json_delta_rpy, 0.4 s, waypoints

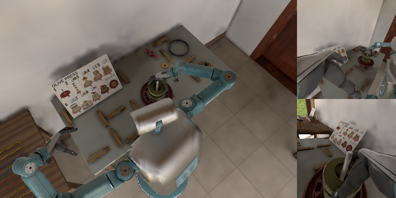R 393 -278 901, -13 45 -88, 92 38 6, 96, tips 15 -19 119, 22 109 122, 4 108 124. L 363 324 1165, -41 -58 -71, -82 57 0, 96, tips 15 12 123, 21 -106 124, 4 -106 125. Base. Camera -36 246 2107, 30 -31 -90, -70 -71 1

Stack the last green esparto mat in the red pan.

{"right": {"position": {"x": -0.8, "y": -0.5, "z": -2.5}, "rotation": {"roll": -0.2, "pitch": 0.0, "yaw": -0.1}, "thumb": {"thumb_x": 0.0, "thumb_y": 10.0, "thumb_z": 3.0}, "index": {"index_x": -2.0, "index_y": -17.0, "index_z": 4.0}, "middle": {"middle_x": 0.5, "middle_y": -8.5, "middle_z": 1.2}}, "left": {"position": {"x": -0.1, "y": 0.1, "z": 0.0}}}
